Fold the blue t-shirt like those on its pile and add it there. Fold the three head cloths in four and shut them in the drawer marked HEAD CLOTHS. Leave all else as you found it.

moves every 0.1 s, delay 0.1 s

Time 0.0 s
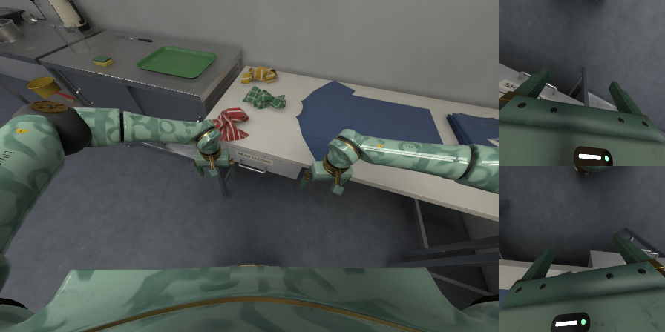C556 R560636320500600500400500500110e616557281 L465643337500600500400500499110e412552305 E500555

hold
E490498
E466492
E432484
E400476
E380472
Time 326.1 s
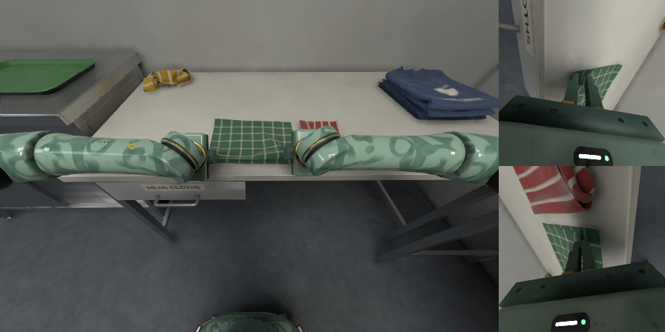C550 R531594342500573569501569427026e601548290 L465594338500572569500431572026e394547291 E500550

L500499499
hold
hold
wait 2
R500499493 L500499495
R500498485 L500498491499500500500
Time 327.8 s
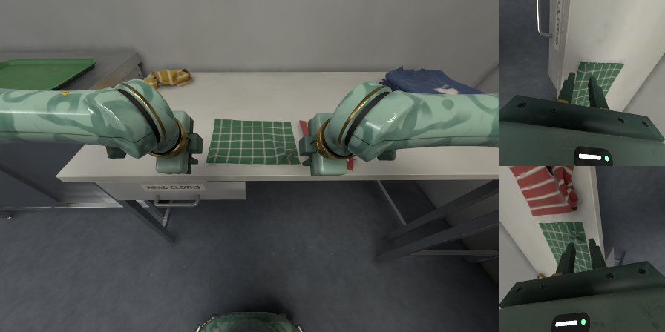C550 R534573322500585552501552415026e606529286 L461573322500585552500448585026e390528287 E500550

R512477499495501500500 L490477497495500500500
R509483501497501500500 L493484498496500500500
R504491501498500500500 L496491499
R501497500
hold
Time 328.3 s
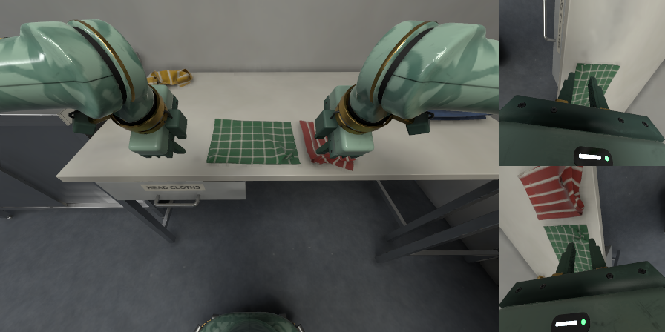C550 R538566322499588547500547412026e609525283 L458566321500588547500453588026e387523284 E500550

hold
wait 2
R496502507498500500493
R492504516496500500500
R486509524494500500493
R483514530492500500500
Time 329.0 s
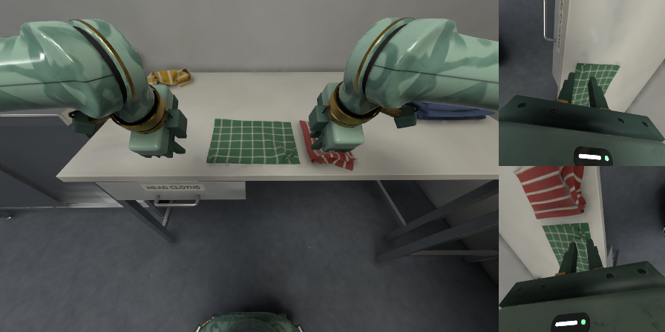C550 R535568328500591542500542409012e604526287 L458566321500588547500453588026e387523284 E500550

R482519532490500500496
R483522530490500500500
R484526527490500500500
R486530524490500500500
R488534521490500500500
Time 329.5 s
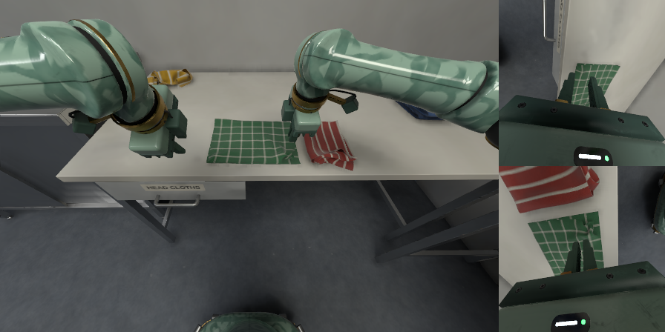C550 R526581344500597523500523403007e589534297 L458566321500588547500453588026e387523284 E500550

R491536517490500500500
R494532510492500501503
R497524505495500501503
R499512502498500500503
hold
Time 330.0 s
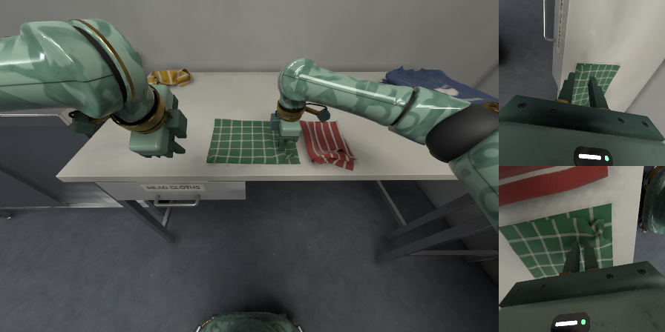C550 R523595349500600510500510400009e581542300 L458566321500588547500453588026e387523284 E500550

hold
hold
hold
R500499500500500500503
R500499499500500500503
R500499499501500500495
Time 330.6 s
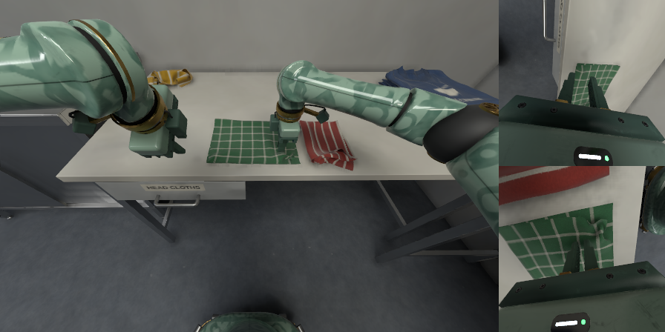C550 R523595349500599510500510401012e581542300 L458566321500588547500453588026e387523284 E500550

hold
R500500500500500500500
hold
hold
R502500497
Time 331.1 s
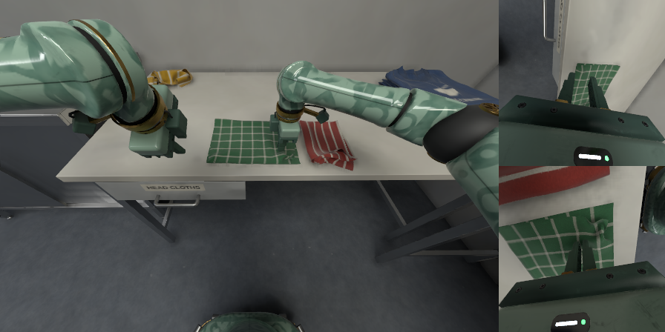C550 R523596349500599511500511401005e581542300 L458566321500588547500453588026e387523284 E500550

R503501494499500500500
R505501491
R507501489499499500500
R508501489
R508500489499500500500
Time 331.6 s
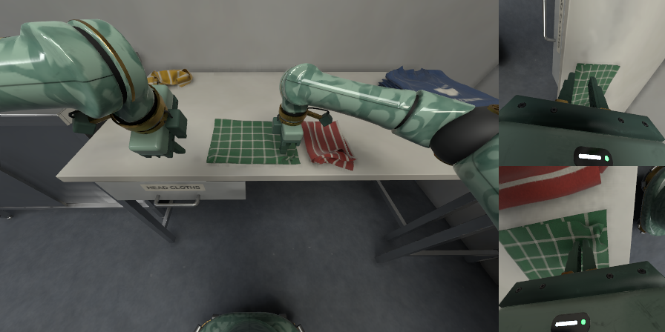C550 R526596346500600509501509400005e585543299 L458566321500588547500453588026e387523284 E500550

R508500489
R509499489
R509499490
R509499490
R509500490
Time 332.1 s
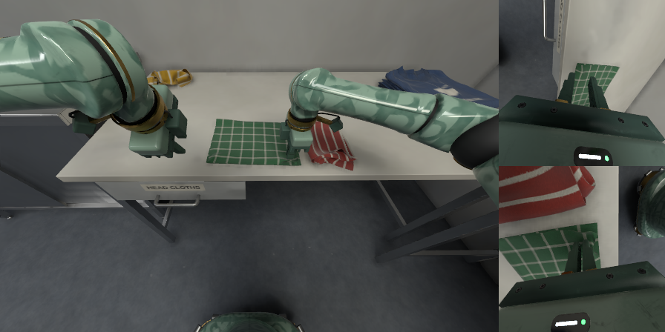C550 R530596340500600509501509400005e592542296 L458566321500588547500453588026e387523284 E500550

R509499490
R510499490
R510499491
R508500492
R505500494
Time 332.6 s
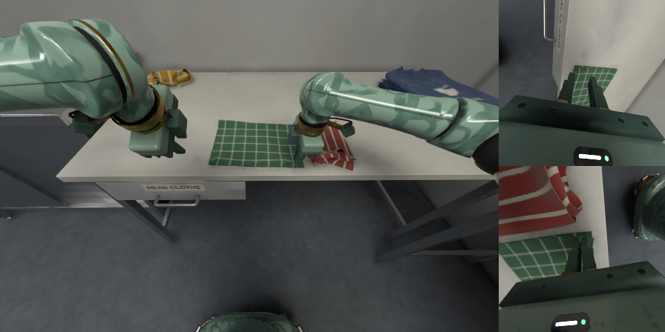C550 R535596335500600509501509400005e597542293 L458566321500588547500453588026e387523284 E500550

R503500497
R501499499
hold
hold
R506495495501500500500
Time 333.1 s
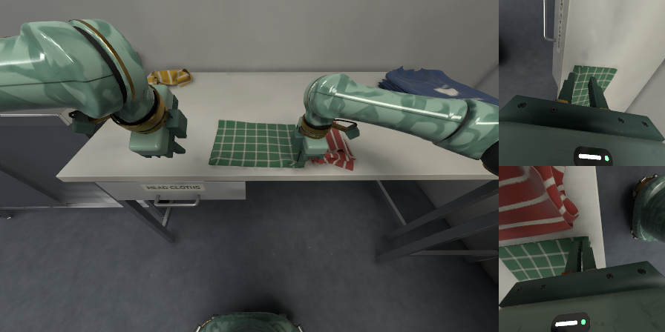C550 R536596334500600509501509400005e598542292 L458566321500588547500453588026e387523284 E500550

R512489490503500500500
R515480484506500500500
R513472481509500500500
R509465482510500500500
R505462484511500500500
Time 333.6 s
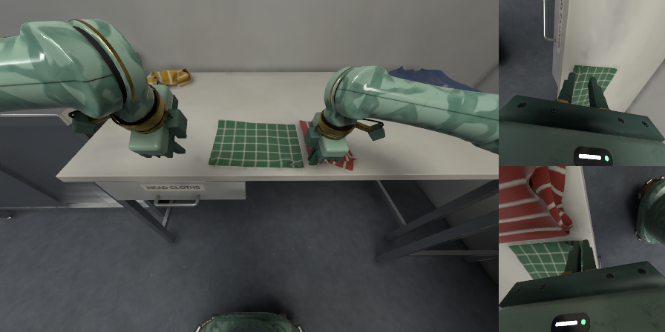C550 R543585327500598521501521402005e608536285 L458566321500588547500453588026e387523284 E500550

R500460487511500500500
R496461490510500500500
R493467493507500500500
R493476496505500500500
R496488498
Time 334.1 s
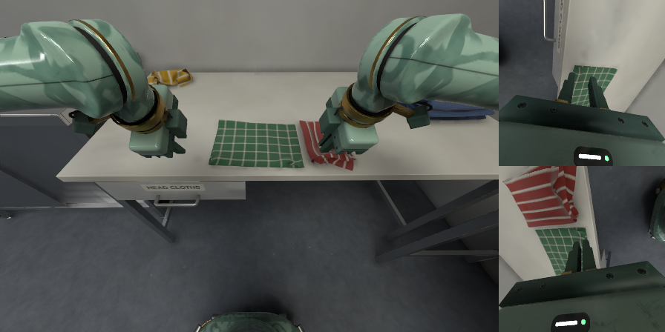C550 R541567322500593537500537407005e610525282 L458566321500588547500453588026e387523284 E500550

R499496499
hold
hold
hold
B501497503
B504491510
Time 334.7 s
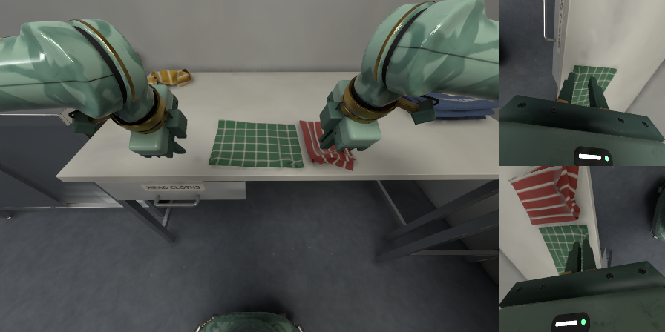C550 R541566322500593537500537407005e610524283 L458566321500588547500453588026e387523285 E500550

B507485517
B510479523
B513473529
B516468535
B518464540
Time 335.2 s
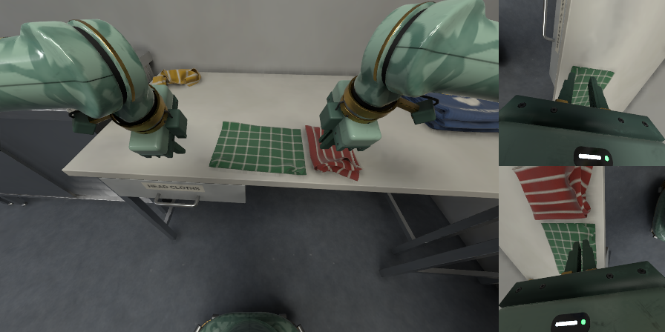C550 R540566322500593537500537407005e610524283 L458566321500588547500453588026e387523285 E500550

B520460545
B522456548
B523454551
B524452553
B525451554
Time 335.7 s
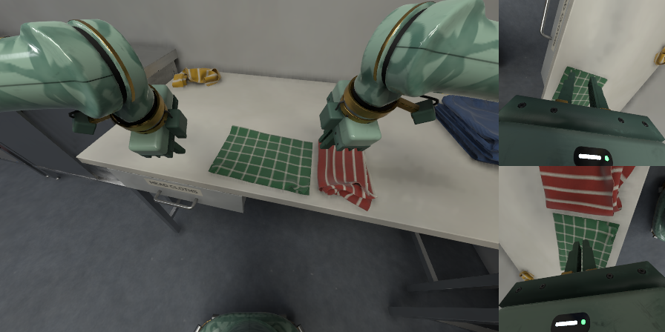C550 R540566322500593537500537407005e610524283 L458566321500588547500453588026e387523284 E500550

B525452554
B524453552
B523454550
B522456548
B520460544
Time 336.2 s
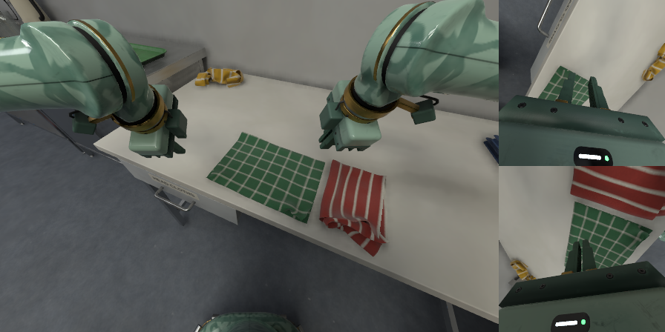C550 R540566322499593537500537407005e609524283 L458566321500588547500453588026e387523284 E500550

B518464540
B515469535
B513474529
B510479522
B507485516
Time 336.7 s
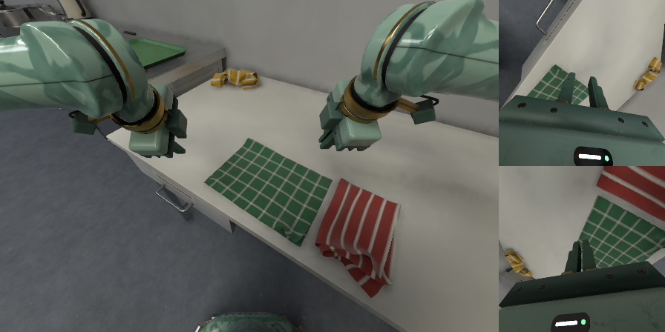C550 R540566322499593537500537407005e609524282 L458566321500588547500453588026e387523284 E500550

B504492509
hold
hold
hold
hold
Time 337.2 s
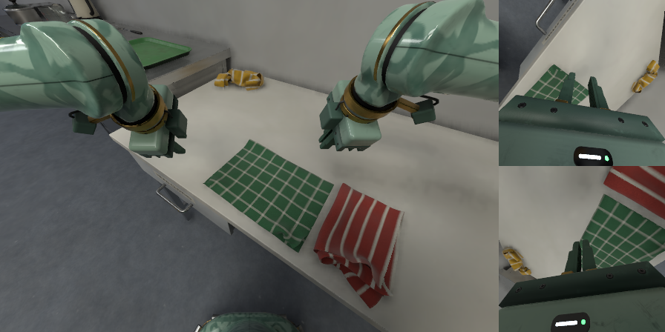C550 R540566322499593537500537407005e610524283 L458566321500588547500453588026e387523284 E500550

hold
hold
R495502502499497499531 L501502499499497499510
R489504506498494499500 L502504499497494498500
R482507511496491498500 L503507499495491498500
R478509514495488498500 L505509498493488497500
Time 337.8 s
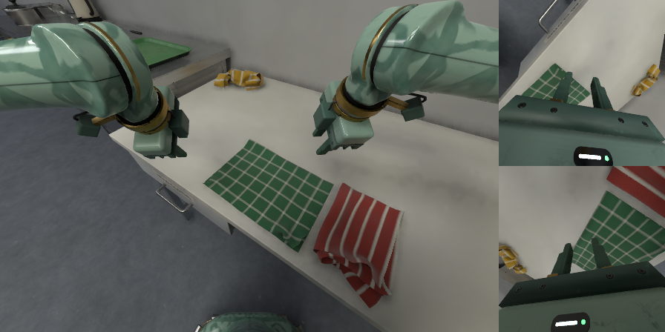C550 R536568325498594534509534406036e606526286 L459568321498590544492456590036e389523286 E500550

R476510515494486497500 L505510498493486496500
R476510515494486497500 L505510498493486496500
R475510514495486497500 L505510497493487497500
R475510514495486498500 L505509497493487497500
R476509515495487498500 L506509497493487496500
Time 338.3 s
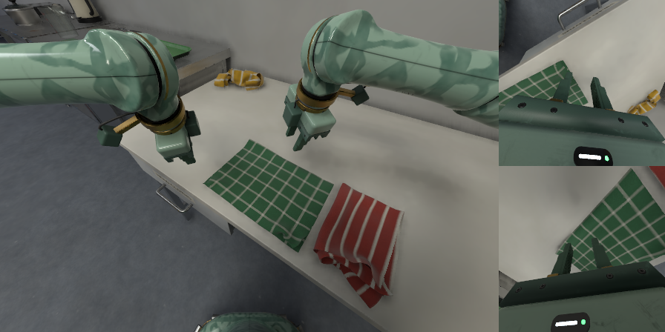C550 R523573333497597522534522409036e592530296 L462573320495595530467470589036e394521289 E500550

R476509515495487498500 L506510498493487496500
R476510515495486497500 L505510498493487496500
R476510515495486497500 L506510497493486496500
R476509515495486498500 L506510497493487496500
R476509515496486498500 L506509498492487496500
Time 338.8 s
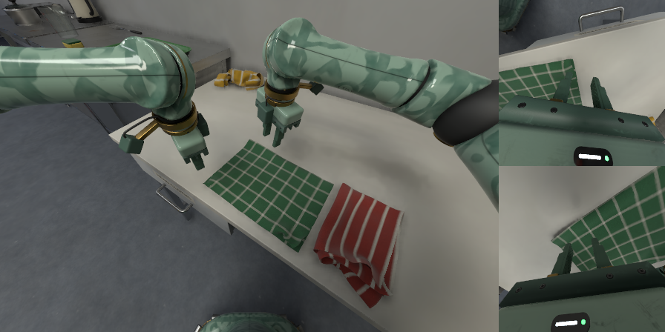C550 R510579341497599510557510418036e575535302 L465579319496599516443485581036e398522292 E500550

R476509515496487497500 L506509498493487496500
R476510515495487497500 L506510497493487497500
R477510515495486497500 L506510497493487497500
R478509515496487498500 L506509498493487496500
R481507512497489498500 L505507498494489497500
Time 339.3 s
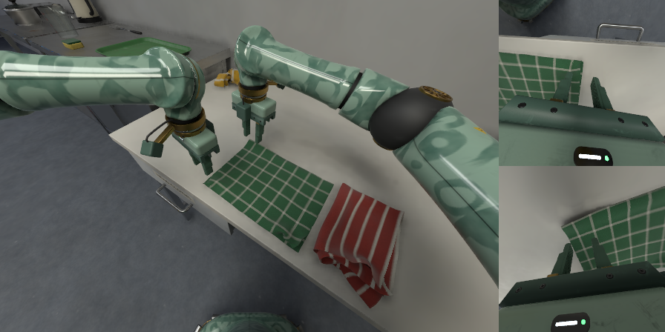C550 R498584350501600500575499434036e552538304 L468584318501600502425499566036e400524293 E500550

R486505508498492499500 L504504498496492498500
R493502504499496499500 L502502499
L501500499500499499500
hold
L500499499500500500500
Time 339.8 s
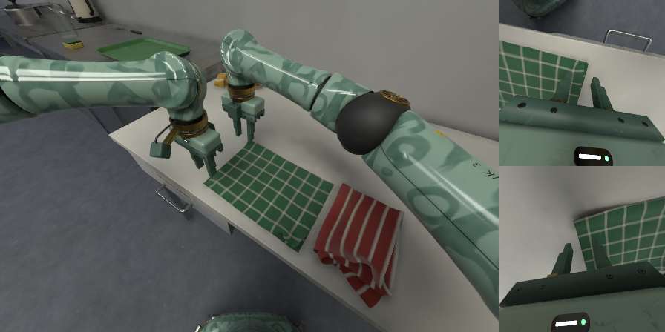C550 R494586352503600497580496440036e543539303 L469586318503600498420503560036e401525294 E500550

R501500500 L500500500
R500503500 L500504500
R500508500 L500509499
R500514501 L499515498
R501518502501500501500 L499518498
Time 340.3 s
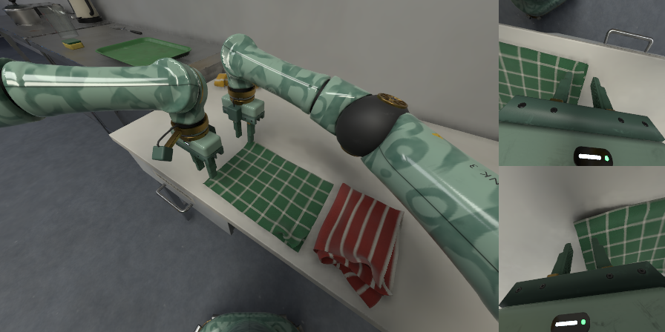C550 R494589353503600498580496440036e543541303 L469590318503600498420503560036e400527294 E500550

R500516501 L499516499
R500511501 L499511499
R500505500
L500501499
hold
